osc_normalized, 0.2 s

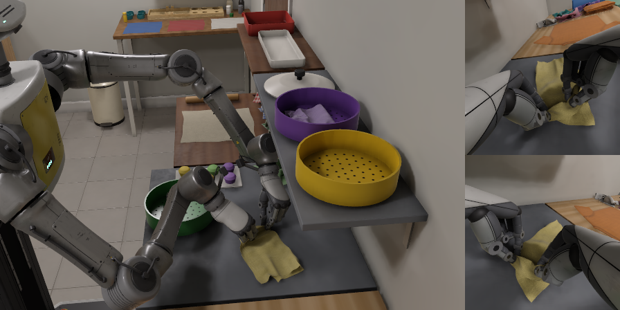R 638 -42 16, 31 26 -91, 63 -78 0, 0, tips 17 43 133, 18 58 135, 7 48 69, -11 46 61. L 691 -6 17, -26 -16 -95, -51 86 0, 0, tips 17 -42 134, 18 -58 135, 7 -48 69, -11 -46 61. Base. Camera 524 -1027 919, 6 84 -54, 100 -9 -3

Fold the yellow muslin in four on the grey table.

[-0.004, 0.009, 0.003, 0.000, 0.000, 0.000, 0.90, -0.007, -0.077, 0.013, -0.014, 0.075, 0.013, -0.006, 0.004, 0.021, 0.000, -0.006, 0.019, -0.005, 0.016, -0.001, 0.000, 0.000, 0.000, 0.96, -0.007, 0.070, 0.012, -0.012, -0.068, 0.013, 0.000, -0.003, 0.050, 0.000, 0.020, 0.029, 0.000, 0.000, 0.000]
